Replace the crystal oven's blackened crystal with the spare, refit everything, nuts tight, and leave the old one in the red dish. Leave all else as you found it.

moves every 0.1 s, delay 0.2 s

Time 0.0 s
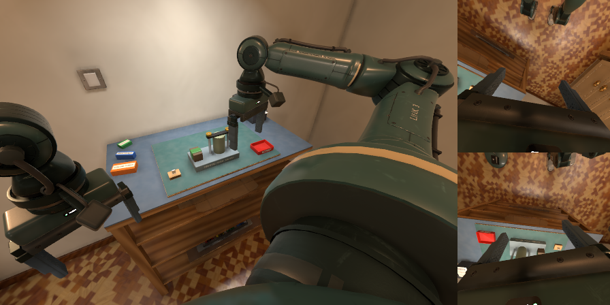C538 R516568356500600500434500424110e586524332 L447577288501600500435501424110e398525231 E451537

hold
B500499499
B502496498
B504493496
B506489495
B507486493
B508482491
B510479488
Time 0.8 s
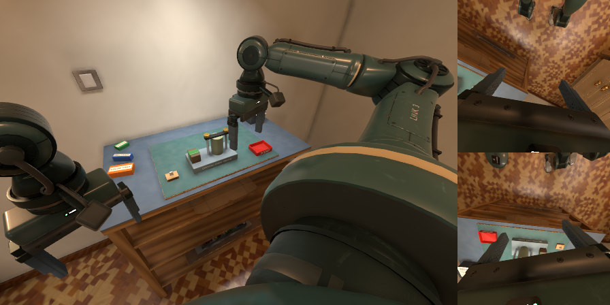C538 R516568356500600500434500424110e586524332 L447577288501600500435501424110e398525231 E451537

B512476487
B513473486
B514470484
B515468483
B516466482
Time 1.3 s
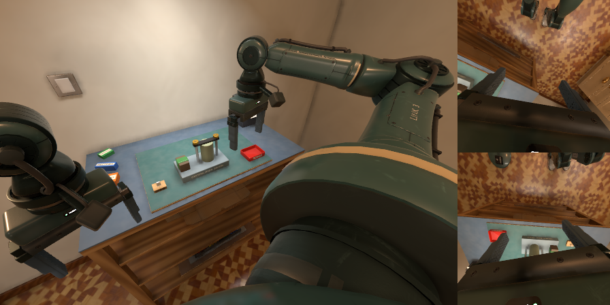C538 R516568356500600500434500424110e587524332 L447577288501600500435501424110e398525231 E451537

B517464481
B518463480
B519462480
B519461480
B519460479
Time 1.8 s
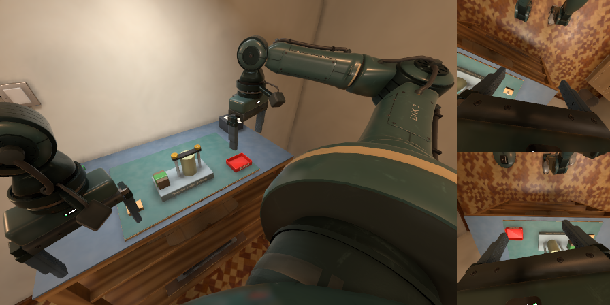C538 R516568356500600500434500424110e586524332 L447577288501600500435501424110e398525231 E451537

B518461479
B518461479
B518461480
B518462480
B518464481
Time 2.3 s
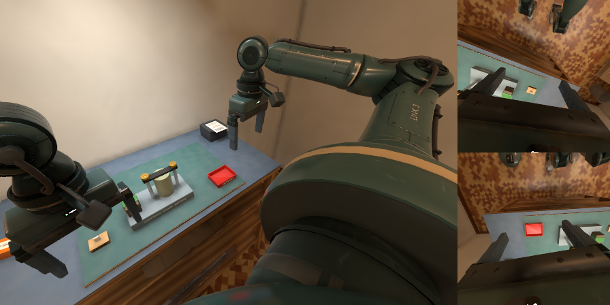C538 R516568356500600500434500424110e586524332 L447577288501600500435501424110e398525231 E451537

B517465481
B516467483
B515469484
B514472485
B512475486
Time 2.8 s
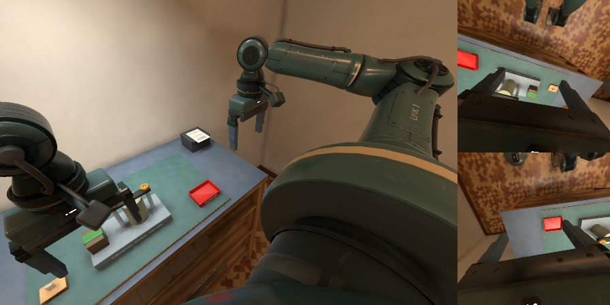C538 R516568356500600500434500424110e586524332 L447577288501600500435501424110e398525231 E451537

B510478488
B509481490
B508484492
B507487493
B505491495
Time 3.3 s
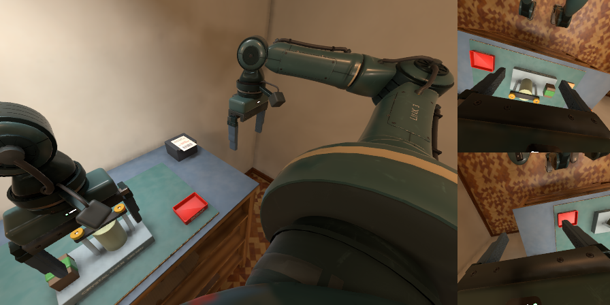C538 R516568356500600500434500424110e586524332 L447577288501600500435501424110e397525231 E451537

B503495497
hold
hold
hold
hold
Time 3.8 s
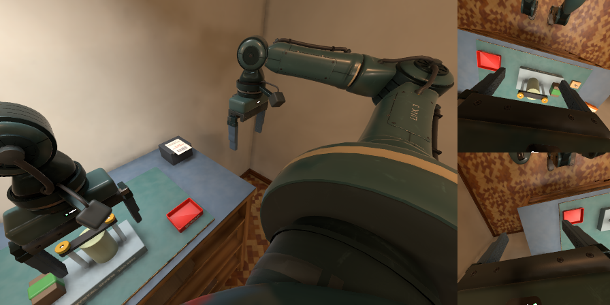C538 R516568356500600500434500424110e586524332 L447577288501600500435501424110e398525231 E451537

hold
R500503500 L500503500
R500510500e500509500 L500510500e500509500
R500518500e500518500 L500518500e500518500
R500523500e500523500 L500524500e500523500
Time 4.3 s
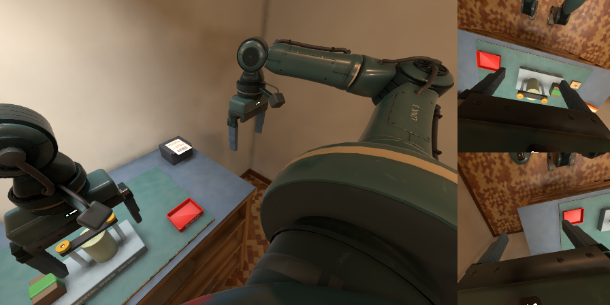C538 R516568356500600500434500424110e586524332 L447577288501600500435501424110e398525231 E451537

R500524500e500523500 L500524500e500523500
R500522500e500522500 L500522500e500522500
R500516500e500519500 L500515500e500519500
L500507500
hold
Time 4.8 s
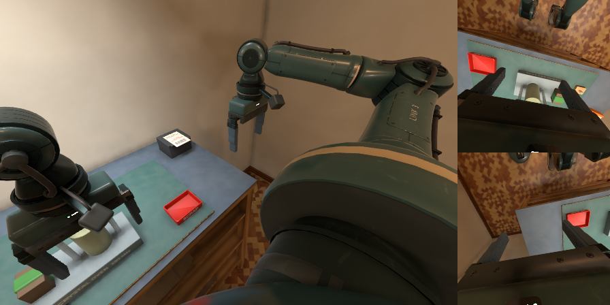C538 R516569356500600500434500424110e586523332 L447578288501600500435501424110e397525231 E451537

hold
hold
hold
E502500
E518503
E547509
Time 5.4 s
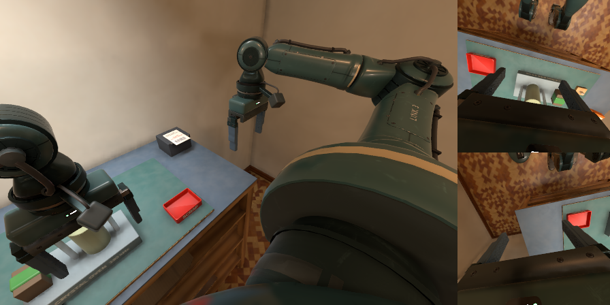C538 R516568356500600500434500424110e586524332 L447577288501600500435501424110e397526231 E451537

E582516
E611521
E627524
E626524
E608521
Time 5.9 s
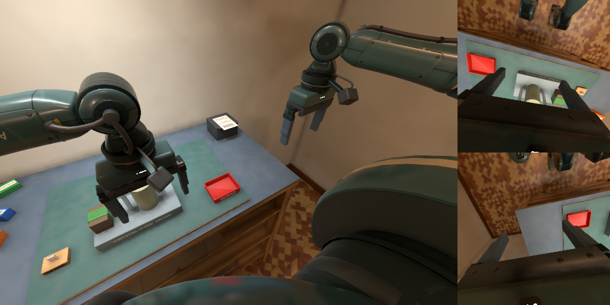C541 R559567344500600500412500452110e617523298 L471576304501600500413501452110e405525268 E471541

E576514
hold
hold
hold
hold
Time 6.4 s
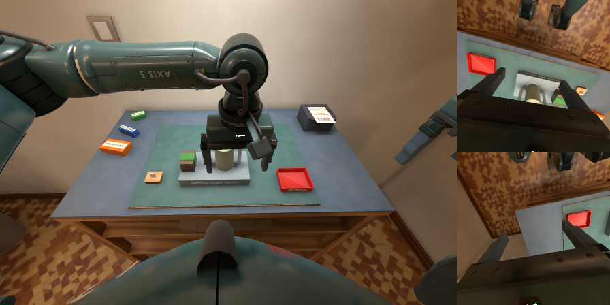C546 R605565307500600500400500496110e636521240 L508574312501600499400501496110e433523309 E498546

hold
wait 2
R491501506500508500460e496486506 L495498509500507500460
R482502513500517500460e491471514 L489496519500514500460
R472503521500526500460 L482494530500520500460
R465503526501533500460 L479493537500526500460
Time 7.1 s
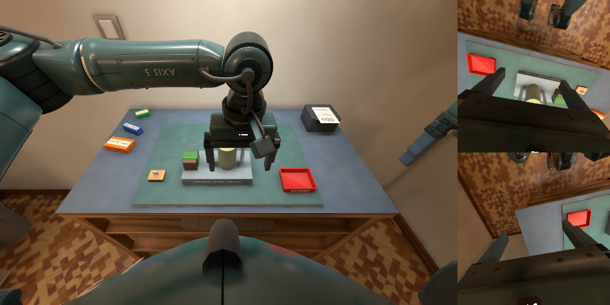C547 R604565307500600500400500502106e635518239 L508573313500600500400500501107e433523310 E499546

R459505529501537500460 L476493542500530500460
R456505531501540501460 L474493545501532500460
R454505532501542501465 L475500544501532500464
R455505533501542501500e462478545 L478509539501531501500
R456505533501542501500e471495544 L484516527501523501500
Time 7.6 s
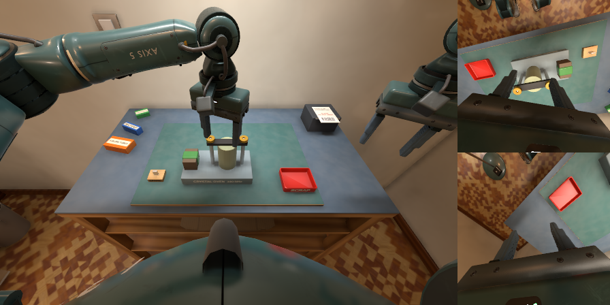C547 R586567320501600499419501559061e622494257 L496569333501600499412501548062e426525309 E499546

R457505531501541501500e478509542 L493517512500512500500
R464504526501535501500e483513535 L499513503500505500500
R472502520501527501500e488513526 L501508500
R484500512501516501500e494509515 L501503499
R495500505500507500500e498504506
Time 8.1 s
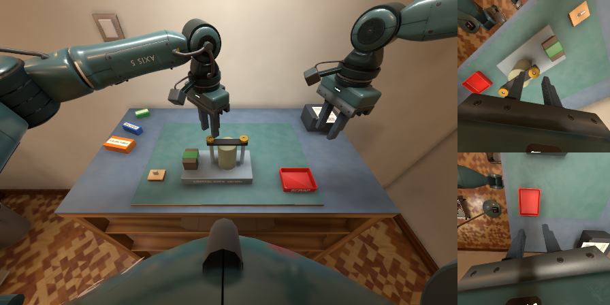C547 R563570336500600499479501598035e606492280 L489576345501600499433501574035e424529309 E499546

hold
R500500500 L500500500
hold
hold
L499507500500504500500
L498513499500507500500
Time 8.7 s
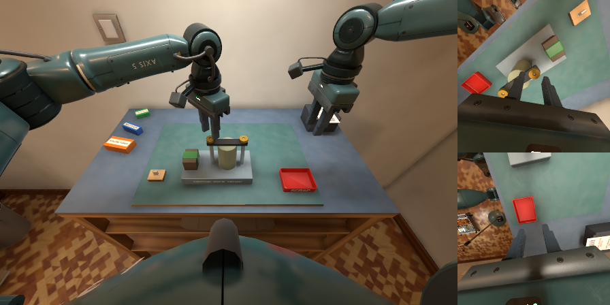C547 R559570340500600500494500600035e604494284 L489577345500600500433500574035e424529309 E499546

L498513499500507500500
L499509500500505500465
L500505500500500500500
L500502500500491500500
L500500500500470500500
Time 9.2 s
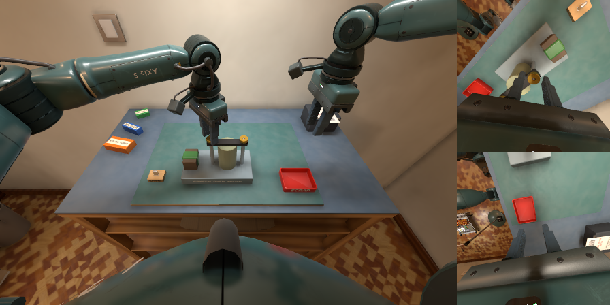C547 R559570340500600500494500600035e604494284 L489582344500600500440500580032e423532309 E499546

L500500500500451500500
L500500500500442499500e500496500
L500500500500439499500
L500500500500439499500
L500500501500439499500
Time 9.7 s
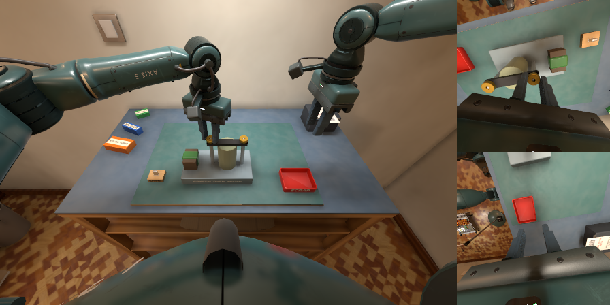C547 R559570340500600500494500600035e604494284 L489582344500600500405500530025e423531309 E499546

L499500501500439499500
L499500500500439500500
L499500500500440500500
L499501500500440500500
L498501500500439500500e498496499
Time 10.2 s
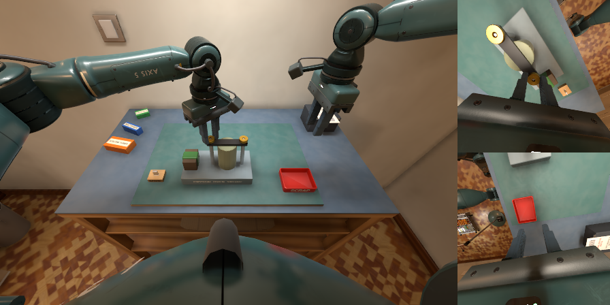C547 R559570340500600500494500600035e604494284 L489582344501600499432500427024e423531309 E499546

L498501500500439500500
R500500500 L498501500500439500500
L498501499500439501500
L498501499500439501500
L498501499500440500500
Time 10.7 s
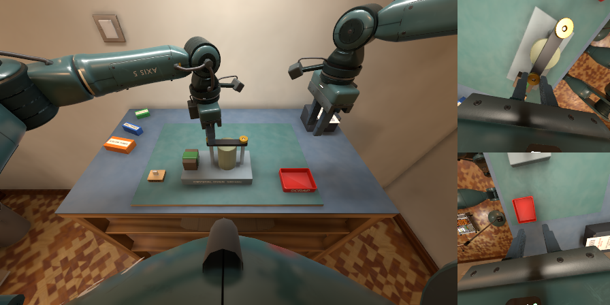C547 R559570340500600500494500600035e604494284 L489583345501600500536499407024e423529309 E499546

L498501499500440500500e499495499
L498501499499439500500
L499501499499439500500
L499501499499439500500
L499501499499440500500
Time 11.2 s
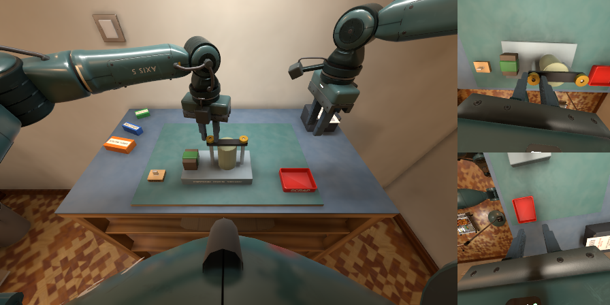C547 R559570340500600500494500600035e604494284 L489582345501600500600499492024e423527308 E499546

L499501499500440500500
L499501499500439500500e500493499
L499501499500439500500
L499501499500440500500
L500501499500444500500
